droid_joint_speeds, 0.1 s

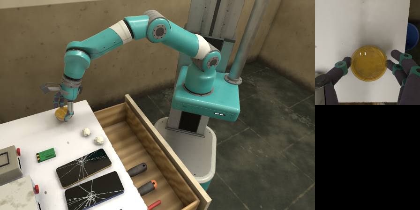R joints 51 52 60 -14 53 64, 436 -460 783, 24 -29 -93, -64 -76 7, 57, tips 0 -32 122, 10 43 123, -10 35 124. Torso joints 395. Camera 931 -46 1350, -74 -12 -66, -23 97 8

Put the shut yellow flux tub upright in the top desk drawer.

[0.06, -0.62, 1.08, 0.50, -0.52, -0.69, 0.61, 0.000, 0.000, 0.000, 0.000, 0.000, 0.000, 0.000, 0.000, 0.000, 0.000]
